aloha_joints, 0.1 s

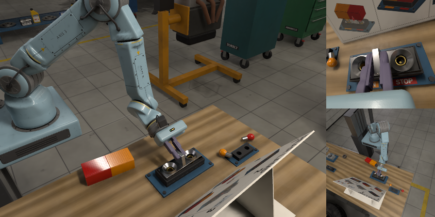R joints 41 49 -9 123 -154 65 -16, 343 -486 71, 2 -91 -41, -100 0 -5, 11. Torso joints 510. Base. Camera 2 -877 606, 49 66 -58, 80 -60 -1
[0.718, 0.851, -0.150, 2.142, -2.695, 1.126, -0.273, 0.15, 0.510, 0.000, 0.000, 0.000]

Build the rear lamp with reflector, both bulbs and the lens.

[0.737, 0.844, -0.137, 2.124, -2.665, 1.053, -0.293, 0.00, 0.510, 0.000, 0.000, 0.000]
